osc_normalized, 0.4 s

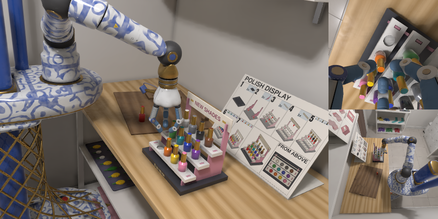R 295 -407 147, 7 0 -100, 100 0 7, 25, tips 0 -21 146, 18 10 146, -17 10 146. Base. Camera -201 -1143 626, 50 76 -42, 86 -51 10

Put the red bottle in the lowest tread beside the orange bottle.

[0.070, 0.529, 0.023, 0.003, 0.028, -0.002, 0.65, 0.000, 0.000, 0.000, 0.000, 0.000, 0.000, 0.000, 0.000, 0.000, 0.000, 0.000, 0.000]
